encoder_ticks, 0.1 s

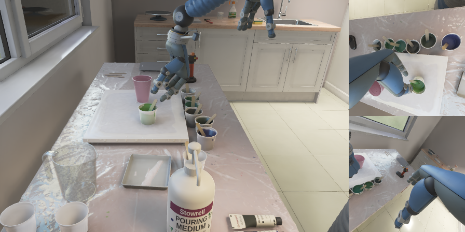R joints 121 -3 56 84 86 55 -90, 736 130 391, 0 0 -100, 100 0 0, 154, tips 26 -17 196, 37 167 199, 7 168 200, -22 168 194. L joints 99 -4 -39 58 44 -44 -111, 774 571 152, -4 72 -70, -25 67 70, 22, tips 26 -42 198, 28 -110 200, 11 -70 120, -18 -64 107. Torso joints 372. Camera -201 1051 595, 78 -44 -45, -48 -88 3
3426,2015,2680,3005,3030,2679,1025,154,26,-17,196,37,167,199,7,168,200,-22,168,194,3175,2003,1605,2708,2553,1544,784,22,26,-42,198,28,-110,200,11,-70,120,-18,-64,107,372

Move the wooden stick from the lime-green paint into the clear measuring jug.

3426,2016,2680,3005,3031,2679,1025,154,26,-17,196,37,167,199,7,168,200,-22,168,194,3153,2021,1610,2686,2550,1550,778,14,26,-46,198,28,-104,200,11,-70,120,-18,-65,107,372
